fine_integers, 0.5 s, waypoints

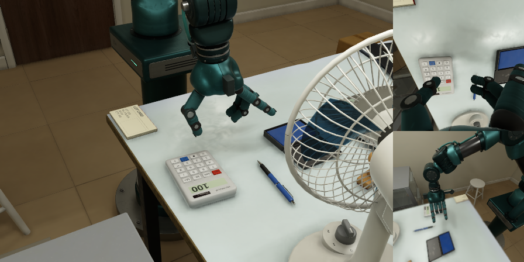R 166 644 99, -11 1 -99, -99 11 11, 60, tips 0 -47 143, 35 103 129, 12 31 132, -12 31 132, -35 103 129. Camera 532 1214 543, -40 -72 -57, -88 48 0
16649,64379,9928,20438,-22844,-1211,5992,0,-4708,14318,3455,10276,12908,1151,3104,13177,-1152,3104,13177,-3455,10275,12910

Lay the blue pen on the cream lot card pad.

11439,73453,7575,20160,-22449,-2006,3479,0,-2729,12837,3454,10274,12920,1151,2529,13017,-1151,2528,13017,-3454,10271,12922
